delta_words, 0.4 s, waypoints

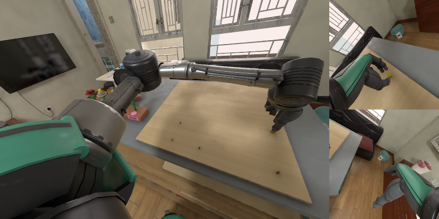R 498 82 -42, 0 100 0, 70 0 72, 96, tips 15 -12 123, 21 106 124, 4 106 125, -13 107 122, -28 104 102. L 316 314 242, 3 100 3, -78 4 -62, 24, tips 15 -27 124, 24 -66 126, 6 -66 125, -10 -40 66, -21 -39 59. Base. Head 45 30. Camera 1216, -10 62 78, 99 16 0

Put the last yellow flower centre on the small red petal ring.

R right 0 L down 21 open 1t500500500i500499500m500500500r500500500l500500500 B500500500
